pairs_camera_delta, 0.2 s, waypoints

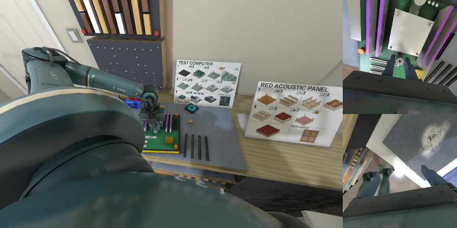R 503 324 142, 0 71 70, 69 50 -51, 110. L -85 70 599, 0 71 70, 100 0 0, 25. Base. Head 46 44. Camera 547, 0 -71 -70

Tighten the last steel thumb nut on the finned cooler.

R: position x=-1 y=-1 z=+0 | L: position x=+2 y=+0 z=+0 rotation rx=-0.4 ry=+0.0 rz=+0.1 | base forward=+0 left=+0 turn_left=+0.0 | head pan=-0.1 tilt=+0.0
